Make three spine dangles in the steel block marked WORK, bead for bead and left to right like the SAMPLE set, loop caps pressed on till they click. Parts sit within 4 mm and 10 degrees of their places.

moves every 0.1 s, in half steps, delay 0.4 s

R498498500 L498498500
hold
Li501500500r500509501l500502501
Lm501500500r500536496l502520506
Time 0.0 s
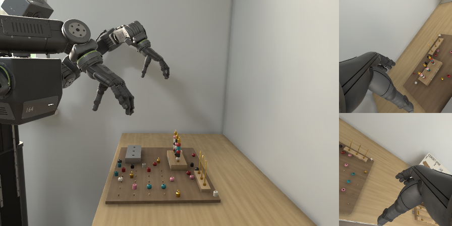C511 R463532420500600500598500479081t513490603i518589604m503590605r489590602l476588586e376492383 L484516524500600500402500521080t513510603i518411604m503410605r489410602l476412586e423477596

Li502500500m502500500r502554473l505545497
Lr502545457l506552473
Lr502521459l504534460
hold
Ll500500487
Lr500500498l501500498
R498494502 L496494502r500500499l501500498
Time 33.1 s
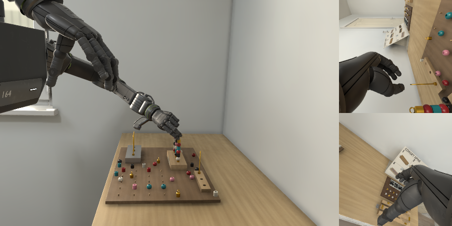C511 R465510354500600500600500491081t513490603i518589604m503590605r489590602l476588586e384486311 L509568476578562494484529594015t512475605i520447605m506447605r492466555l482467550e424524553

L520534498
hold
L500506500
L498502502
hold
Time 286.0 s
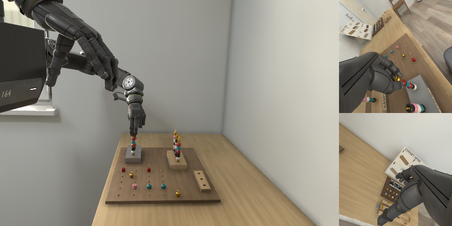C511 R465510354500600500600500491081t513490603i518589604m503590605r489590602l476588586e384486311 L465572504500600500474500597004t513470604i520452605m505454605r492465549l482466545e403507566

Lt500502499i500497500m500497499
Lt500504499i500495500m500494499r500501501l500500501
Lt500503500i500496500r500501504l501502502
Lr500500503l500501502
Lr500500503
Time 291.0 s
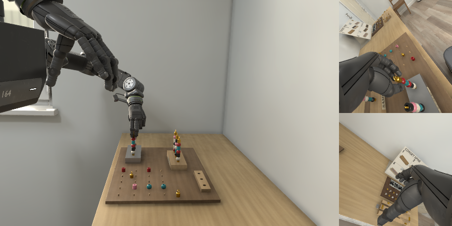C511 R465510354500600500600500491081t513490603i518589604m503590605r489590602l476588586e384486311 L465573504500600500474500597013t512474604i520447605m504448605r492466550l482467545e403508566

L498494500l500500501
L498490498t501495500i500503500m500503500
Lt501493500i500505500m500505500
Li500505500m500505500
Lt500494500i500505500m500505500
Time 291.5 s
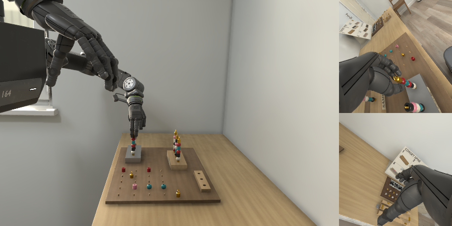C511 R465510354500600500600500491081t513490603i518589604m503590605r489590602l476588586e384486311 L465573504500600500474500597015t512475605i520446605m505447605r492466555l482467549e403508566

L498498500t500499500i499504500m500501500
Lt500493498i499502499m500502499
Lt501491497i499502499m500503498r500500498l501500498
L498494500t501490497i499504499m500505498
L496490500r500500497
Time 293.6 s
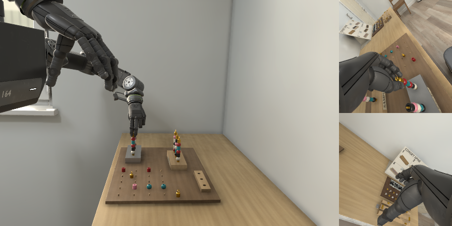C511 R465510355500600500600500491081t513490603i518589604m503590605r489590602l476588586e384486311 L465571504500600500474500597008t513471606i521450606m506450606r492466551l482467546e403507566

Lm500501500l501500501
Lr500500502l500500502
hold
Ll500500501
hold
hold
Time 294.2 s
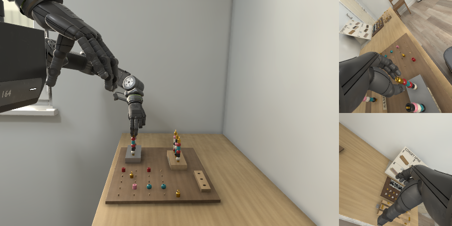C511 R465510354500600500600500491081t513490603i518589604m503590605r489590602l476588586e384486311 L465571504500600500474500597017t512476605i520446605m506446605r492467554l482467549e403507566

L498482500
L498462498t500502499i500497500m500497500
L503430492
L511414478t500502500
L530438448
L550480417e576574466
L565522393
L572544384
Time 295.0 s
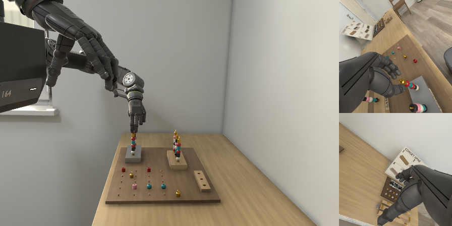C511 R465510355500600500600500491081t513490603i518589604m503590605r489590602l476588586e384486311 L465568504500600500474500597019t512476604i520445605m506445605r492467556l482467550e402505566

L572552382
L570556383
L568556383
L568558381
L570558383
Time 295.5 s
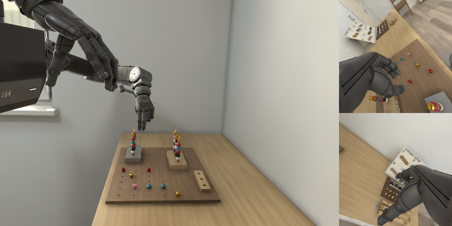C511 R465510355500600500600500491081t513490603i518589604m503590605r489590602l476588586e384486311 L476563488499600500474500597022t512478605i520443605m506443605r492467556l482467550e416518559

L570558383
L570558383498498498500
L568558385
L567556389
L562554398
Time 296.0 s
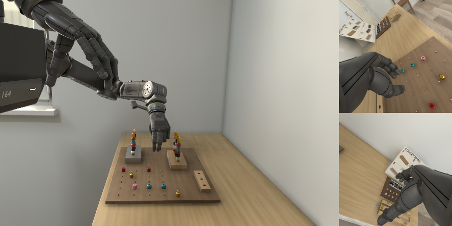C511 R465510354500600500600500491081t513490603i518589604m503590605r489590602l476588586e384486311 L489573467499600500474499597022t512478605i520443605m506443605r492467556l482467550e435533539

L547550422
L528546450
L511532478
L503518494
hold
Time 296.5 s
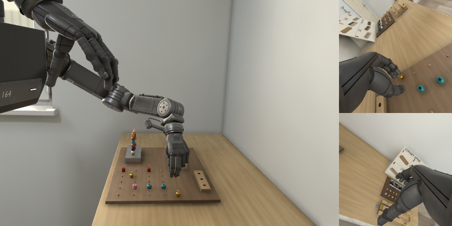C511 R465510354500600500600500491081t513490603i518589604m503590605r489590602l476588586e384486311 L505586441498600499474500597022t512478605i520443605m506443605r492467556l482467550e447539514

hold
L498500502
hold
hold
hold
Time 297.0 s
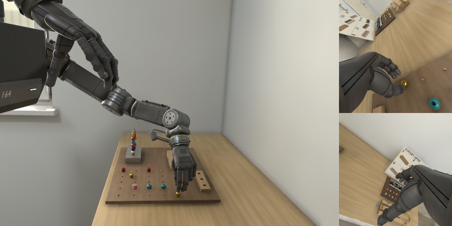C511 R465510354500600500600500491081t513490603i518589604m503590605r489590602l476588586e384486311 L509592434499600499474500596022t512478605i520443605m506443605r492467556l482467550e449541505

L499498506
hold
hold
hold
hold
L496508502
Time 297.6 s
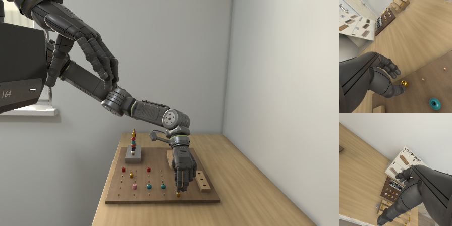C511 R465510354500600500600500491081t513490603i518589604m503590605r489590602l476588586e384486311 L509592434500600499474500596022t512478605i520443605m506443605r492467556l482467550e449541505

L496518502
L494528501
L494530501502502500500
hold
L496510502
L498502502500500498500
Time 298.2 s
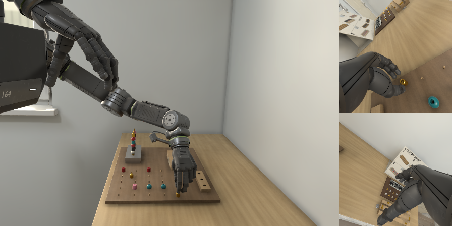C511 R465510354500600500600500491081t513490603i518589604m503590605r489590602l476588586e384486311 L509594435500600499474500596022t512478605i520443605m506443605r492467556l482467550e448541505

Lt500496500i500502500m500503500
Lt500494500i500504500m500505500
Lt500494500
Lt500495500i500504500m500505500
Lt500495500i500504500m500505500
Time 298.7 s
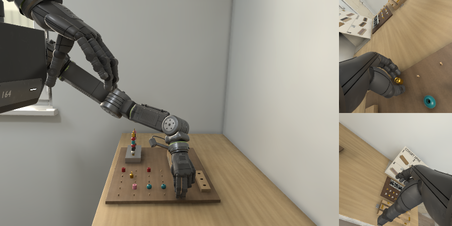C511 R465510354500600500600500491081t513490603i518589604m503590605r489590602l476588586e384486311 L509597435500600500474500597022t512478605i520443605m506443605r492467556l482467550e448542504

Lt500495500i500504500m500505500
Lt500495500i500504500m500505500
Lt500500499i500505500m499500499
Lt500496499i500501500m499502499
Lt501493497i500501499m499503498r500499498l500500499
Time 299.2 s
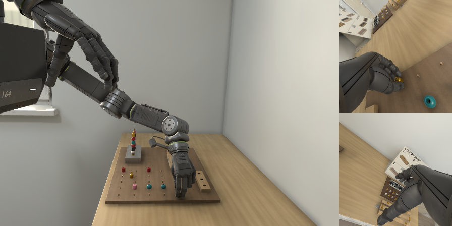C511 R465510354500600500600500491081t513490603i518589604m503590605r489590602l476588586e384486311 L509597435500600500474500597008t513470605i520449605m506450605r492467556l482467550e448542504

Lt501492498r500500498l500500498
Lm500503499r500500497
Lt500495499i499503499l501499498
Lr499500498
Lr499499498l500499499
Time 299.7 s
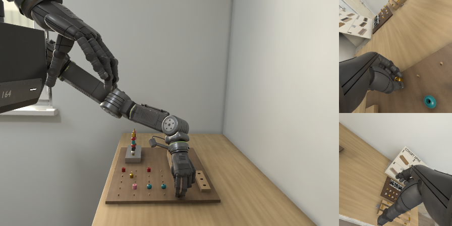C511 R465510354500600500600500491081t513490603i518589604m503590605r489590602l476588586e384486311 L509597435500600500474500597005t513469605i520450605m505451605r492466555l482467549e448542504

hold
hold
L496482502
L493466509
L482448530e500482548
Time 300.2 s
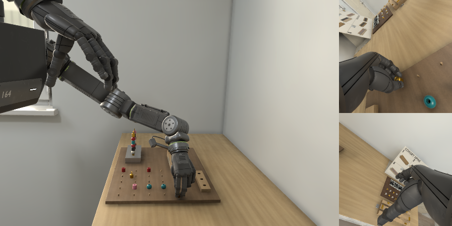C511 R465510354500600500600500491081t513490603i518589604m503590605r489590602l476588586e384486311 L509597435500600500474500597005t513469605i520450605m505452605r491466551l482466547e448542504

L469440558
L454434584
L444434602
L441432608
L439432610
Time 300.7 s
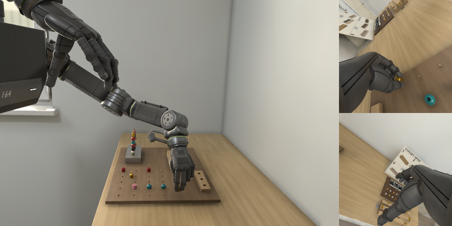C511 R465510354500600500600500491081t513490603i518589604m503590605r489590602l476588586e384486311 L508593436500600500474500597005t513469605i520450605m505452605r491465551l482466547e448541507

L439432610
L439432610
L439434610
L439432610t499495498
L439432610
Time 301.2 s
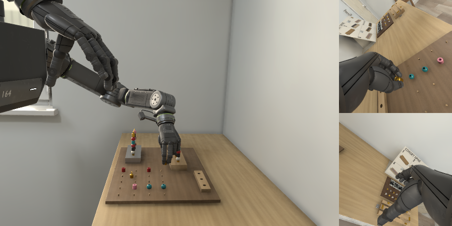C511 R465510354500600500600500491081t513490603i518589604m503590605r489590602l476588586e384486311 L497578457501600500474500597005t513469605i520450605m505452605r491465551l482466547e441537529

L437434611
L435444613
L434458617
L434482619
L434504619
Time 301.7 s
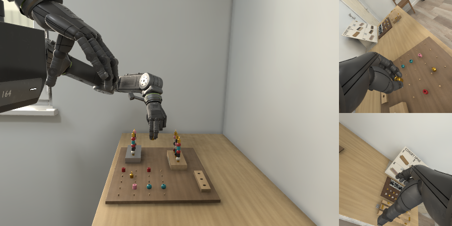C511 R465510354500600500600500491081t513490603i518589604m503590605r489590602l476588586e384486311 L485565479501600500474500597005t512469605i520450605m505452605r491465551l482466547e427527550

L437526613
L444540604
L456540582
L467532558
L480518535
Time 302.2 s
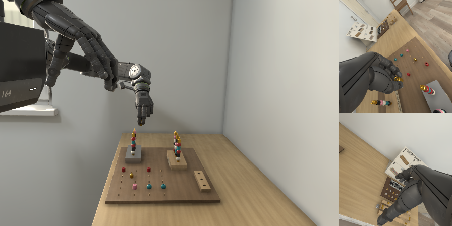C511 R465510355500600500600500491081t513490603i518589604m503590605r489590602l476588586e384486311 L472560502501600500474500597005t512469604i520451605m505452605r491465551l482466547e408511564

hold
hold
hold
hold
hold
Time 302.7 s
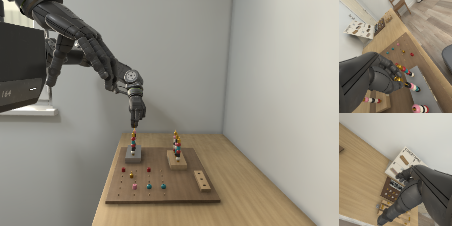C511 R465510355500600500600500491081t513490603i518589604m503590605r489590602l476588586e384486311 L464566516500600500474500597005t512469604i520451605m505452605r491465551l482466547e397498568

hold
L498498496
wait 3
L498500498
hold
hold
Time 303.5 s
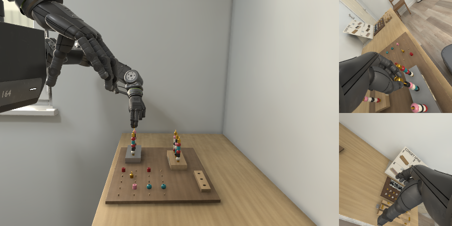C511 R465510355500600500600500491081t513490603i518589604m503590605r489590602l476588586e384486311 L464566516500600500474500597005t512469604i520451605m505452605r491465551l482466547e397497568

L500508500
L500516500
L500522502
L500522502
L498522500
L498520500
hold
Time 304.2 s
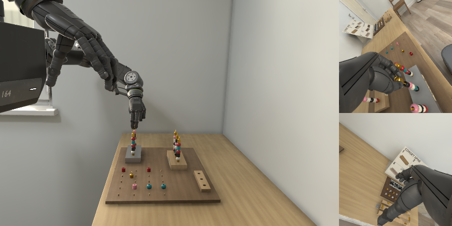C511 R465510354500600500600500491081t513490603i518589604m503590605r489590602l476588586e384486311 L464567516500600500474500597005t512469604i520451605m505452605r491465551l482466547e398498568

L498506500
hold
hold
Lt501491497i499504498m500505498l501500499
Lt501486496i499507498m500507497r500499498
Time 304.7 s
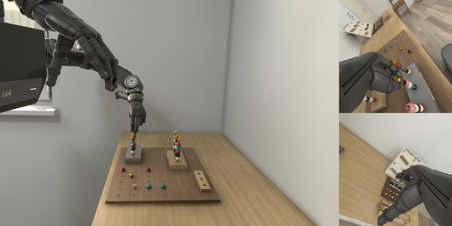C511 R465510355500600500600500491081t513490603i518589604m503590605r489590602l476588586e384486311 L464572516500600500474500597005t512469604i520451605m505452605r491465551l482466547e398500567

L498506500t501485495m500508497l500500498
L498512500i499507498
Lr500499498l500500498
Li498507497l500499498
L498508502
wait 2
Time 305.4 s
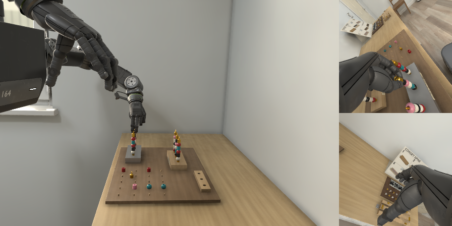C511 R465510354500600500600500491081t513490603i518589604m503590605r489590602l476588586e384486311 L464572516500600500474500597003t512468605i520451605m505452605r491465549l482466545e399501567

hold
L498502502
L498500502t501489496i499505498m500504498r500500499
Lt500496499i500502500m500502500
L498500500t500501500i500499500m500499500r500500501
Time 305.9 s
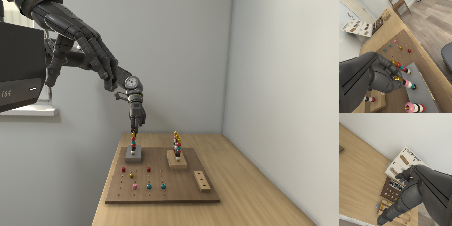C511 R465510354500600500600500491081t513490603i518589604m503590605r489590602l476588586e384486311 L464573516500600500474500597003t512468605i519452605m505453605r491464548l481465543e399501567

Lt500501500i500499500m500499500r500500501
Lt500502500i500498500m500498500
Lt500502500i500498500m500497500
Lt500505500i500495500m500495500r500500501l500500501
Li500495500m500495500
Lt501503500i500497501m500497500r500503503l501502504
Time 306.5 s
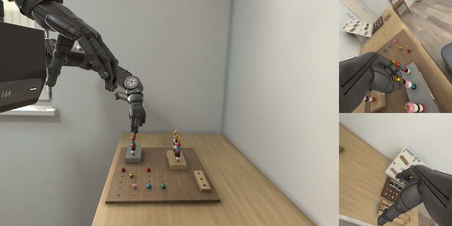C511 R465510354500600500600500491081t513490603i518589604m503590605r489590602l476588586e384486311 L464573516500600500474500597006t512470605i520450605m506452605r492464548l481465543e399501567

Li500500501r500501503l500501503
Li500502500l501501505
Lr500500502
Ll501501502
Lr500500502l500500501
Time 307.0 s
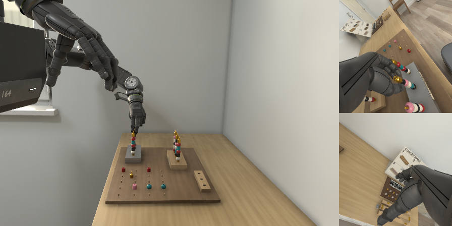C511 R465510355500600500600500491081t513490603i518589604m503590605r489590602l476588586e384486311 L464573516500600500474500597017t512475605i520445605m506446605r492466550l482466545e399501567

Lr500500502l500500501
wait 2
L496494500r500500501
L496490500t500496500i500502500m500503500
L496488500t500494500i500504500m500505500
Lt500494500i500504500m500505500
Lt500494500i500504500m500505500
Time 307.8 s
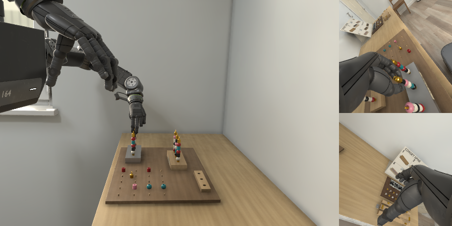C511 R465510355500600500600500491081t513490603i518589604m503590605r489590602l476588586e384486311 L464573516500600500474500597016t513475605i520447605m506446605r492466554l482467550e399501567

Lt500499500i500505500m500506500
Lt500497499i500501500m500502499
L498500500t500491497i499502499m499503498r500500499l500500499
Lr500500498l500500498
Li500503499
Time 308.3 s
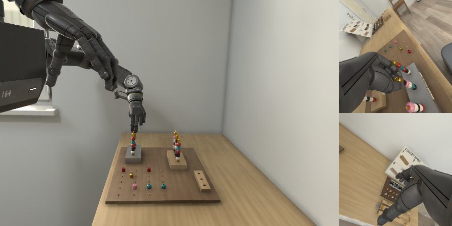C511 R465510355500600500600500491081t513490603i518589604m503590605r489590602l476588586e384486311 L464572516500600500474500597007t513470605i520450605m506451606r492466555l482467550e398500567

L498494500m500504499r500500498l501500498
L498488500r500500498l501500498
Lm500504498r500500498
hold
hold
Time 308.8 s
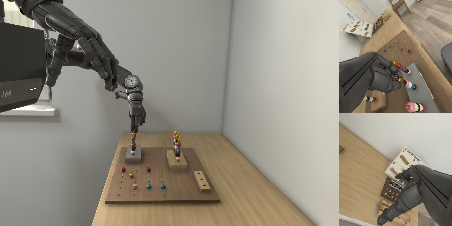C511 R465510355500600500600500491081t513490603i518589604m503590605r489590602l476588586e384486311 L464572516500600500474500597005t513469605i520451605m505451606r492466554l482467548e398500567

Lt501494498i499503499r500499499l500499499
hold
hold
Lm500503499
L498500498
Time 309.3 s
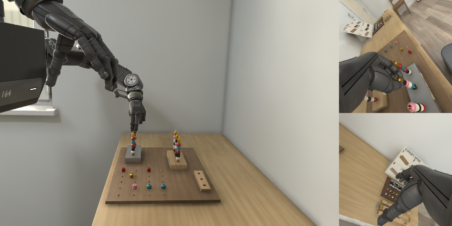C511 R465510355500600500600500491081t513490603i518589604m503590605r489590602l476588586e384486311 L464570516500600500474500597005t513469605i521451605m505452605r492466551l482467546e398499568

L498506498
L498508500t500497499i499501499m500502499
L498506500t500501500i500501500m500501500
Li500499500m500499500
Lt500501500i500498500m500498500
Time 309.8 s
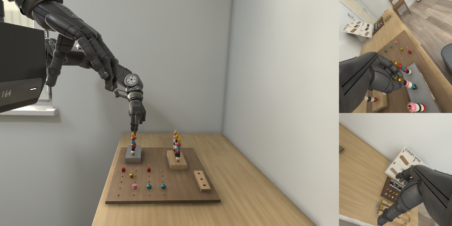C511 R465510355500600500600500491081t513490603i518589604m503590605r489590602l476588586e384486311 L464570516500600500474500597005t513469605i520451605m505451606r492465551l482466546e398499568

Lt500502500i500497500m500497500
Lt500503500i500497500m500497500
Lt500505500i500496500m500496500r500500502l500500501
Ll500501502
Lt500502500l500501503
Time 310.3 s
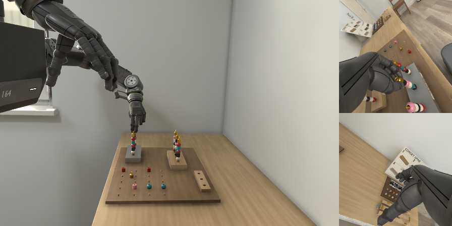C511 R465510355500600500600500491081t513490603i518589604m503590605r489590602l476588586e384486311 L464572516500600500474500597008t513471605i520450605m505450606r492465551l482466546e398500567

Lr500500502
Ll500501502
Li500501500r500500502l500500501
Ll500500501
Lr500501501
hold
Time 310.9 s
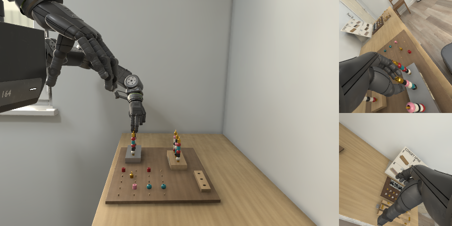C511 R465510355500600500600500491081t513490603i518589604m503590605r489590602l476588586e384486311 L464571516500600500474500597017t513476605i520445605m505446606r492465553l482467549e398500567

Lr500501501
L498496500
L498484500
L498466496t500502499i500498500m500499499
L500440482i500497500m500498499
L501418462500502500500t500502500m500498500
L503404439500504500500
L504408421
L506450405500506502500
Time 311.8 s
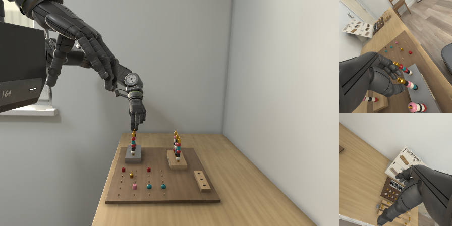C511 R465510355500600500600500491081t513490603i518589604m503590605r489590602l476588586e384486311 L464568516500600500474500597018t513476605i520445605m505445605r492466556l482467550e398499568

L509500394e564582480
L509550394498506500500
L510578398
L508594402498504498500
L506600405500504498500
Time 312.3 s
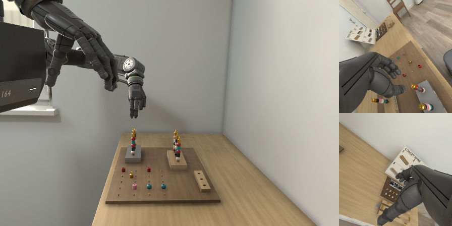C511 R465510354500600500600500491081t513490603i518589604m503590605r489590602l476588586e384486311 L465553502500600501477499597022t513478605i520443605m505443605r492466556l482467550e401501567

L505602407500504500500
L505602409500504498500
L505598413500504498500
L504594421500504498500
L501578441
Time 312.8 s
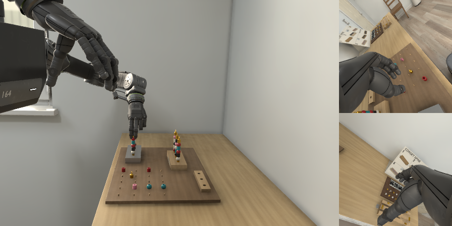C511 R465510354500600500600500491081t513490603i518589604m503590605r489590602l476588586e384486311 L468570481499600500480500598022t513478605i520443605m505443605r492466556l482467550e414520560

L500562464
L498538486
hold
hold
hold
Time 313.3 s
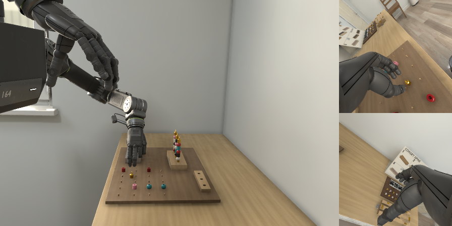C511 R465510354500600500600500491081t513490603i518589604m503590605r489590602l476588586e384486311 L470588465499600500482500598022t513478605i520443605m505443605r492466556l482467550e422537547

L498500500
hold
L498506500
L498516502
L498526502
L498532502498502500500
L496528502
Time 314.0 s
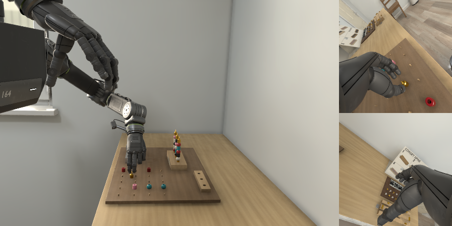C511 R465510354500600500600500491081t513490603i518589604m503590605r489590602l476588586e384486311 L470592464500600500482500598022t513478605i520443605m505443605r492466556l482467550e422539545

hold
hold
hold
Lt500494500i500505500m500506500
hold
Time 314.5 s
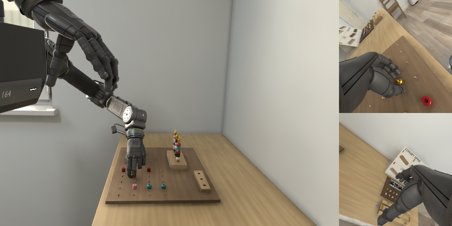C511 R465510354500600500600500491081t513490603i518589604m503590605r489590602l476588586e384486311 L470596464500600500483500599022t513478605i520443605m505443605r492466556l482467550e422541544

Lt500494500i500505500m500506500
Lt500494500i500505500m500506500
Lt500495500i500505500m500506500
Lt500494500i500506500m500506500
Lt500499499i500506500m500500499
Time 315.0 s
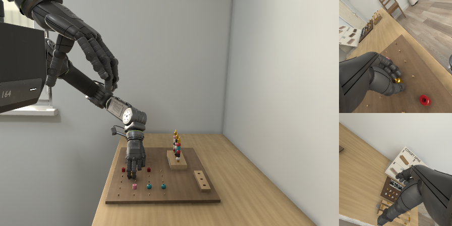C511 R465510354500600500600500491081t513490603i518589604m503590605r489590602l476588586e384486311 L469598464500600499483501599014t513474605i520447605m505448606r492466556l482467550e422541544

hold
Lt500491497i499502498m500506497r500500499
Li499501499r500500498l501500498
Lt501491498i499500499r500500497
Li499502499m499505498
